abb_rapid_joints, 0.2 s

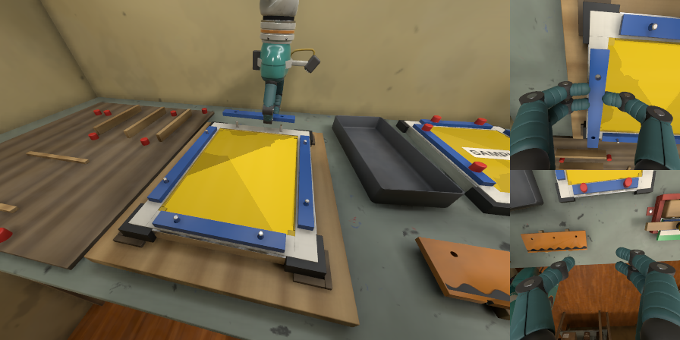R joints 87 108 -82 120 -76 79 -61, 334 -428 203, 0 0 -100, 1 -100 0, 60, tips 0 -39 145, 12 38 146, -12 38 146. L joints 83 22 -65 53 75 -88 46, 572 59 71, 0 3 -100, -100 -1 0, 14, tips 0 18 128, 12 -14 130, -12 -14 130. Torso joints 484. Base. Head 12 41. Camera 191 16 247, 74 15 -66, 20 -98 0
T_ROB_R: MoveAbsJ [87.0,108.2,-82.3,119.5,-76.5,79.1,-61.2], vmax, fine, tool0;
T_ROB_R: g_MoveTo 59.6;
T_ROB_R: Set_thumb [0.0,-38.6,145.2];
T_ROB_R: Set_index [11.5,38.0,146.5];
T_ROB_R: Set_middle [-11.5,38.1,146.4];
T_ROB_L: MoveAbsJ [83.4,22.0,-64.8,52.8,75.0,-88.5,46.4], vmax, fine, tool0;
T_ROB_L: g_MoveTo 14.3;
T_ROB_L: Set_thumb [0.0,17.8,128.3];
T_ROB_L: Set_index [11.5,-13.5,129.8];
T_ROB_L: Set_middle [-11.5,-13.7,129.9];
Set_torso [483.6];
Set_base [0.0,0.0,0.0];
Set_head [11.5,41.4];

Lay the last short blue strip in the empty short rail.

T_ROB_R: g_MoveTo 59.9;
T_ROB_R: Set_thumb [0.0,-38.9,145.2];
T_ROB_R: Set_index [11.5,37.9,146.8];
T_ROB_R: Set_middle [-11.5,38.0,146.7];
T_ROB_L: MoveAbsJ [83.1,21.5,-65.0,52.1,74.5,-87.9,46.7], vmax, fine, tool0;
T_ROB_L: g_MoveTo 0.2;
T_ROB_L: Set_thumb [0.0,2.3,118.5];
T_ROB_L: Set_index [11.5,0.2,122.1];
T_ROB_L: Set_middle [-11.5,-0.9,122.3];
Set_base [0.1,0.1,0.0];
Set_head [11.5,41.3];
